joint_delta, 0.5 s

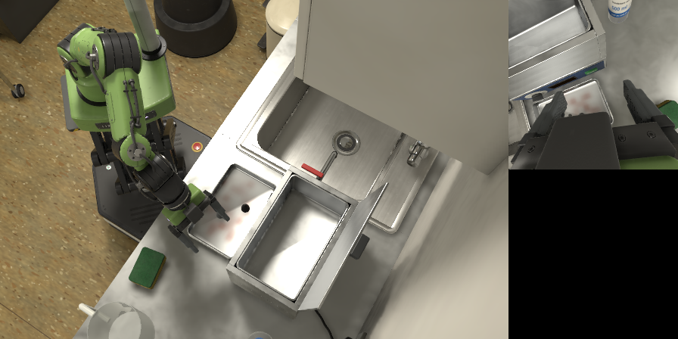R joints -35 41 -36 96 -36 9 0, 532 205 1080, 46 34 -82, 54 -84 -5, 94. Torso joints 303. Camera 888 270 2314, -36 6 -93, 23 97 -3

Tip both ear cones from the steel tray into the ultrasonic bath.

R535573462498392445349500
